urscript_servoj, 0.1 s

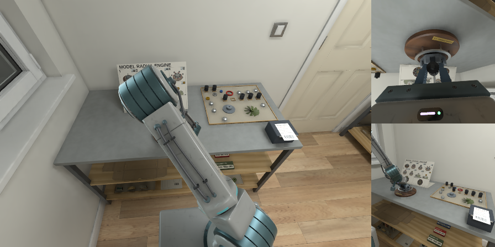R joints -46 46 -38 129 145 45 42, 571 157 94, 64 32 -70, -43 90 1, 28. Torso joints 518. Base. Head -5 48. Camera 2 144 768, 67 -6 -74, -9 -100 0
servoj([-0.7976, 0.8005, -0.6572, 2.2526, 2.5239, 0.7775, 0.7250])
rq_move(189)
set_torso([0.518])
set_base([0.000, 0.000, 0.0000])
set_head([-0.0863, 0.8367])

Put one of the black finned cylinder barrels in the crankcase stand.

servoj([-0.7964, 0.8099, -0.6549, 2.2507, 2.5302, 0.7840, 0.7224])
rq_move(253)
set_base([0.000, 0.000, 0.0002])
